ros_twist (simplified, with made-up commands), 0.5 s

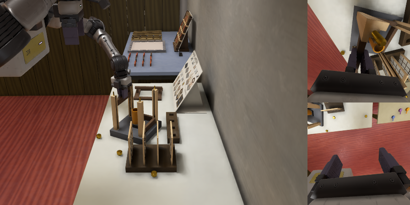R 319 -227 642, 0 0 -100, 9 -100 0, 94. L 376 289 201, 5 -1 -100, 90 -44 5, 14. Base. Camera 577 -1088 854, -3 89 -45, 100 2 -2

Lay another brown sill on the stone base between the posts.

right_twist: {linear: {x: 0.000, y: 0.000, z: 0.000}, angular: {x: 0.00, y: 0.00, z: 0.00}}
right_gripper: {position: 0.094}
left_twist: {linear: {x: -0.002, y: 0.000, z: -0.174}, angular: {x: -0.01, y: -0.02, z: 0.00}}
left_gripper: {position: 0.013}
cmd_vel: {linear: {x: 0.000, y: 0.000}, angular: {z: 0.000}}
